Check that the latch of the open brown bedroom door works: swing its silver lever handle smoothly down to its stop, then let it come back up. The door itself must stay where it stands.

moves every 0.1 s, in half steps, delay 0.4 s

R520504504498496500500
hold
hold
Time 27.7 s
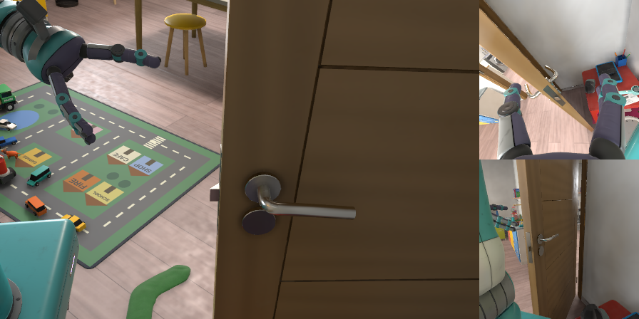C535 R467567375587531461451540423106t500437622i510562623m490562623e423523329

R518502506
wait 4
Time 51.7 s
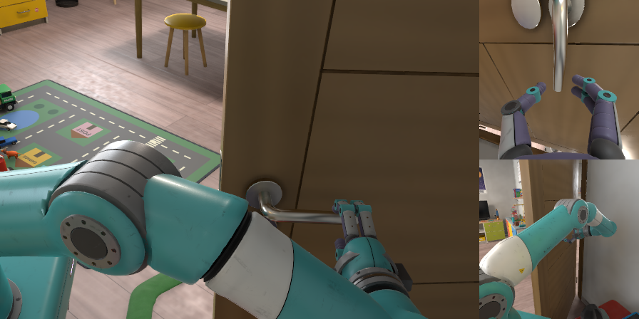C535 R540601358502526596498404526035t500475622i510524624m490524623e488568315

R529484494t500505500i500494499m500495500
Rt500505500i500494500m500494500
Rt500499500i500499500m500494500
Rt500499500m500494500
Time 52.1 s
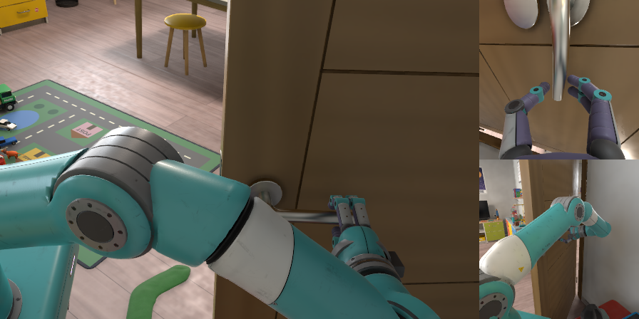C535 R540601361502527596498404527022t500481622i510517624m490518623e488567317

Rt500503499i500497499m500499499
Rt500510497i500492497m500494497
Rt500515494i500488495m500490495
Rt500517493i500486494m500487494
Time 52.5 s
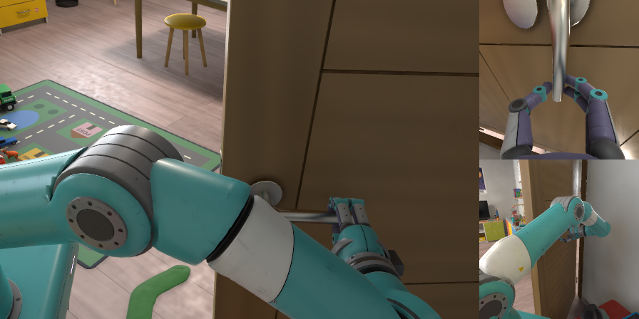C535 R540601361502527596498404527016t500482622i510514624m490512624e488567317

R527486490
R527486490499498492500m500488495
R527486490i500486495
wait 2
R527488490496500496500
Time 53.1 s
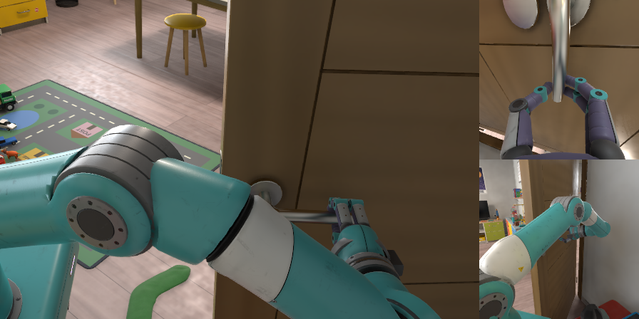C535 R540602361502526596498404526012t500485622i510513623m490511623e488567317

R529492491496500502500
R529500491495500510500
R529506489495500516500
R529508489494500520500
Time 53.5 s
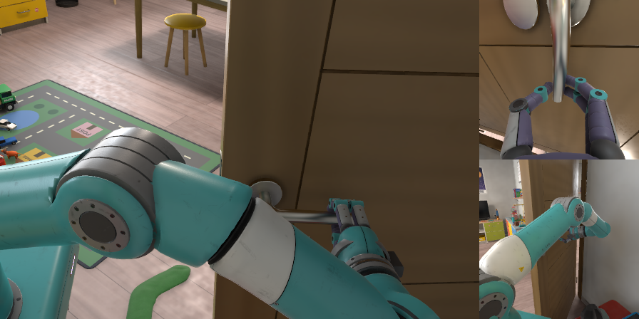C535 R540602361501526597500403526013t500486622i510513623m490512623e489567317

R527508488494500522500
R527510486494498522500
R525510486494498522500t500514494i500484494m500486495
R525508486492500521500
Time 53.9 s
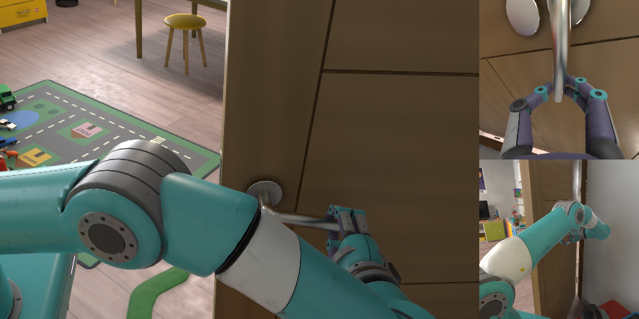C535 R540607361497527596518406527012t500486622i510513624m490512623e490571317

R525506486492500521500
R523506486492498519500
R523504486493498515500
R525502486493498511500t500512494i500483492m500484493
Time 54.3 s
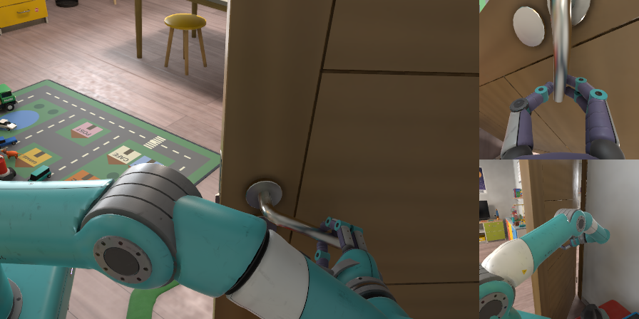C535 R537612361489527596542414529012t500487622i510514624m490513623e492577317

R527498484493498507500
R529494485494498501500
R531492485494498495500t500509496i500481491m500481492
Ri500480492m500479492
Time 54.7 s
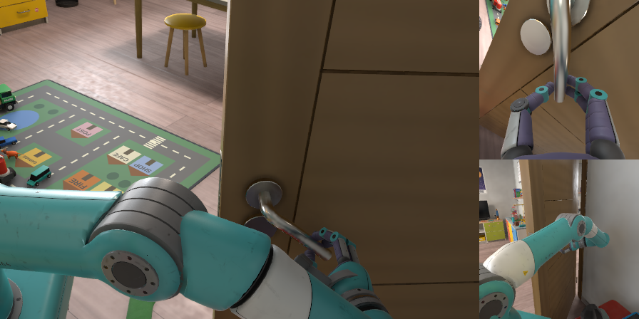C535 R534617361483525595561427530012t500488621i510514624m490514624e493580317

Rt500505498i500481492m500478491
Rt500504499
hold
hold
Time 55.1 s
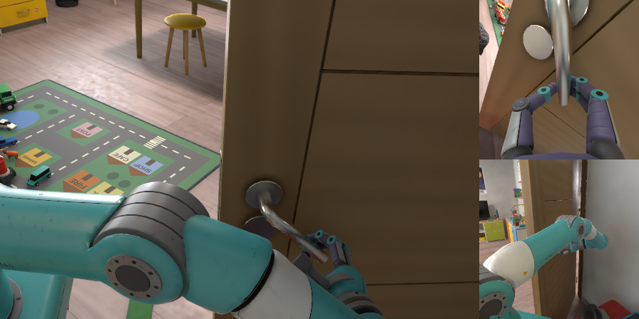C535 R533618362481525595566432531008t500493619i510514624m490516624e493581317

R544482474496500478500
R548476474497500470500t500507496i500486494m500484493
R554468475500500460500m500484494
R556460475500500452500
R557456473499500448500
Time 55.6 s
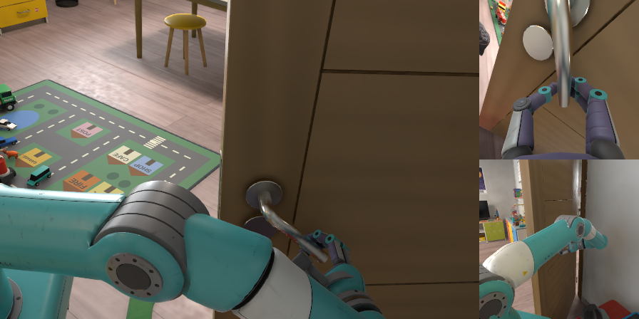C535 R533618362480525595566432532007t500493620i510513624m490515624e493581317

R554454475501500446500
R552452475501498446500
R548452474501498448500
R544452474501500448500
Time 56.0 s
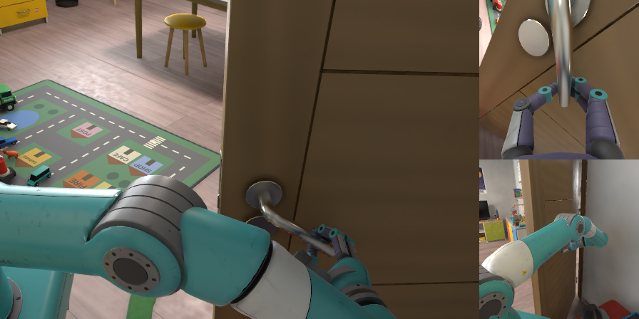C535 R536614362486527595551420530007t500494619i510514624m490516625e493578317

R540452473500500450500
R537456473500500454500
R535460473502500460500
R533466473501500468500
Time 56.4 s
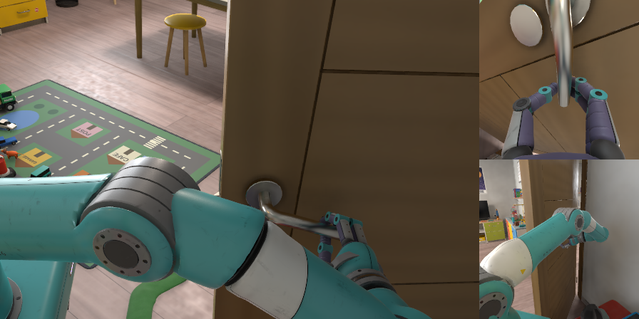C535 R539608363493528596525408529007t500493619i510514624m490516625e491573317

R530472475500500476500
hold
R528480476
Rt500514493m500488494
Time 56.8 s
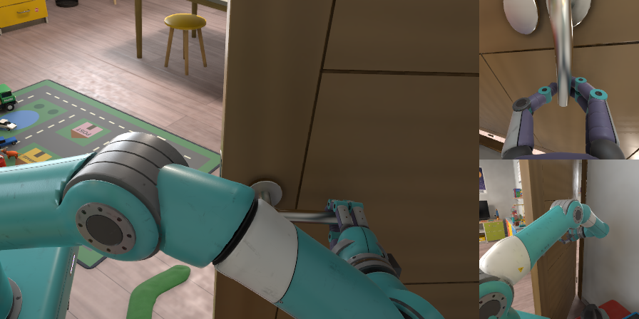C535 R540603363500528596502404528008t500491620i510513624m490514624e489568317

hold
Rt500511495i500490496m500491496
Rt500504499i500497499m500497499
R528482478t500499500i500501500m500501500
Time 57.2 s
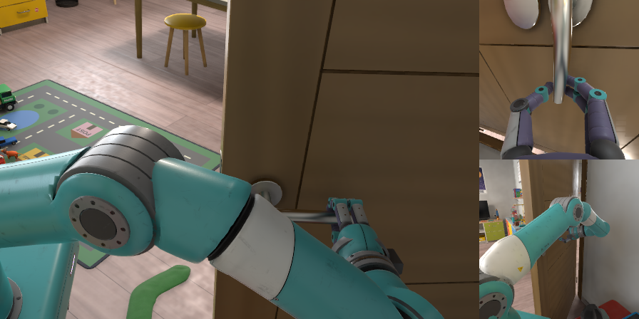C535 R540602362501527596497404527011t500487622i510513624m490512624e489567317

Rt500498500i500501500m500502500
R529484489499500490500t500497500i500501499m500502500
Rt500495500i500502499m500503500
Rt500488500i500511498m500513499
Rt500484500i500519498m500517499
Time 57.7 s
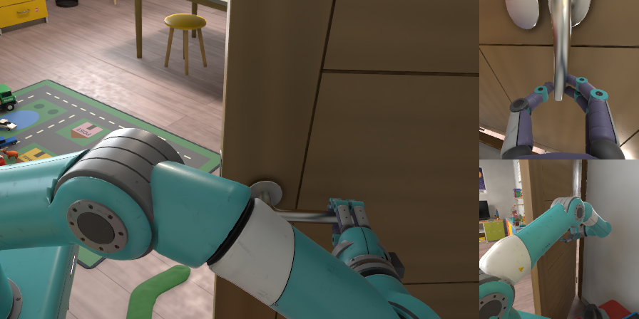C535 R540602360501527596498404527016t500485622i510517625m490515624e488567316

Ri500514499m500514499
Ri500507500
hold
Rm500501500
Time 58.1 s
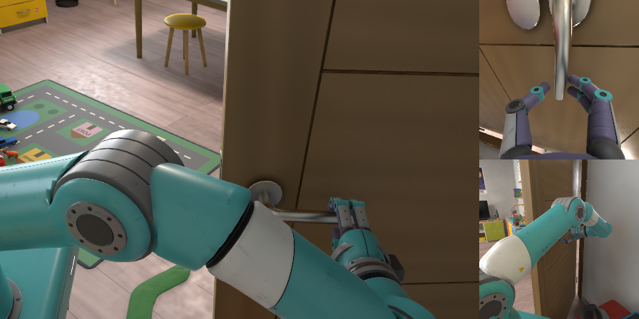C535 R540602360502526596498404526036t500475622i510525623m490524624e488567316

R529482489t500496500i500503500m500504500
R530480479495500490500t500487500i500512500m500512500
R529474466493500489500t500496500i500504500m500504500
R523466446489500489500t500491500i500509500m500509500
R516460427485500489500t500486500i500514500m500514500
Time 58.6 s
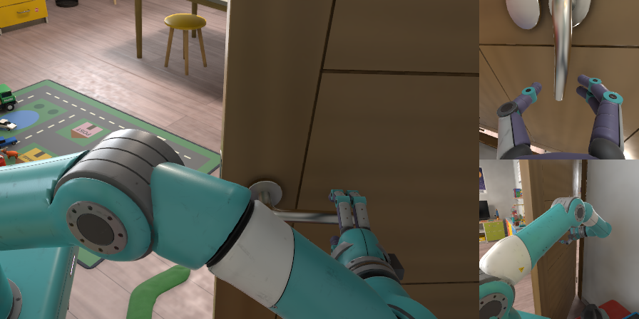C535 R540602360502526596498404526051t500467622i510532623m490532623e488567316

R503460420483498488500t500478500i500522500m500522500
R495460425483498488500t500484500i500515500m500515500
R497464442485498491500t500492500i500511499m500511499
R504472460489498491500t500495499
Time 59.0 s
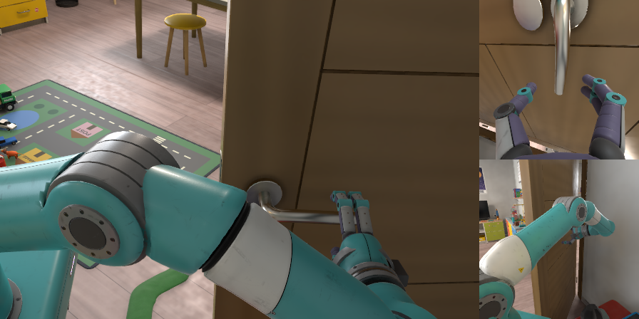C535 R539600353502530595498405531069t500458622i510541623m490541624e486566313

R514480475
Rm500501500
R527486486497500494500
hold
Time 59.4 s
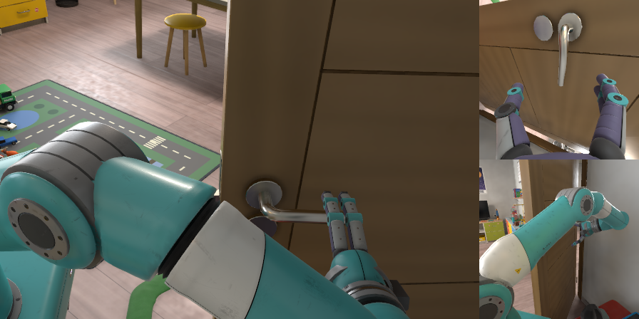C535 R533595342502539592497408539106t500439623i510561623m490561623e481560309

hold
hold
hold
R529484487
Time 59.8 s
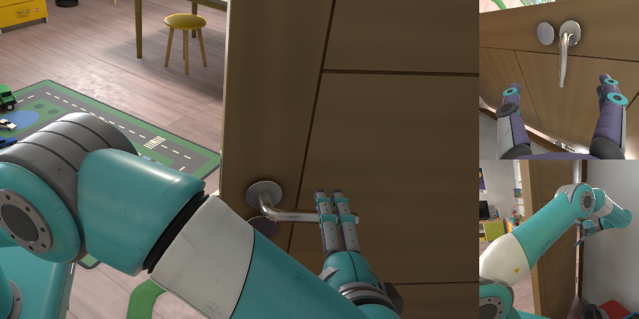C535 R531595341502539592497408539106t500436622i510563623m490563623e481559309

hold
hold
hold
hold
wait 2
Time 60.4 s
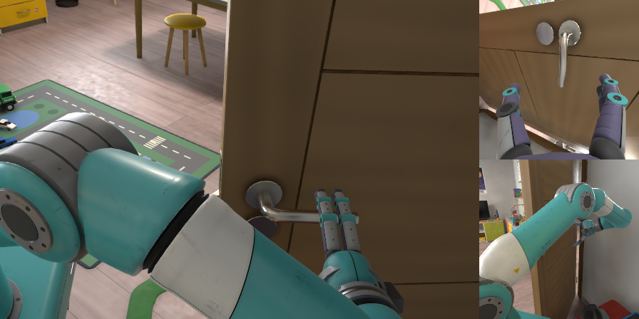C535 R531595341502539592497408539106t500436622i510563623m490563623e481559309

hold
hold
hold
hold
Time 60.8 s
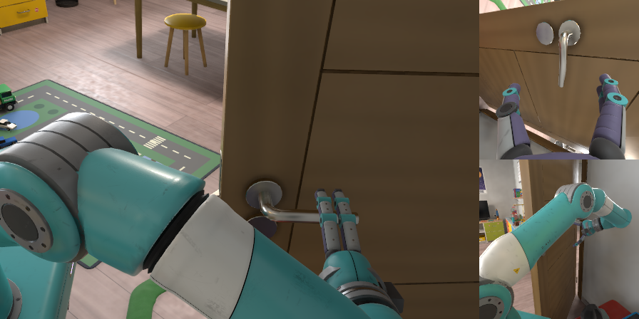C535 R531595341502539592497408539106t500436622i510563623m490563623e481559309

hold
hold
hold
hold
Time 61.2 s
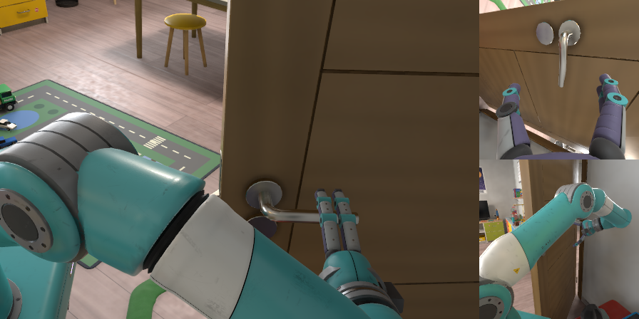C535 R531595341502539592497408539106t500436622i510563623m490563623e481559309

done
